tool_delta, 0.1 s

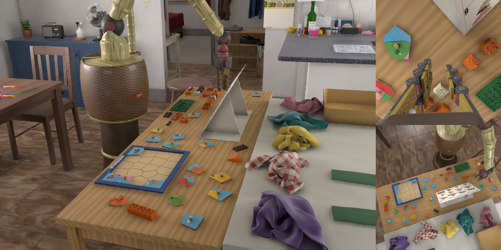R 182 627 2077, -1 100 -1, -87 -2 -50, 25. Base. Camera 725, -1 38 92, 100 3 0

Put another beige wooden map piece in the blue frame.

R488428499502500472500 B500500500
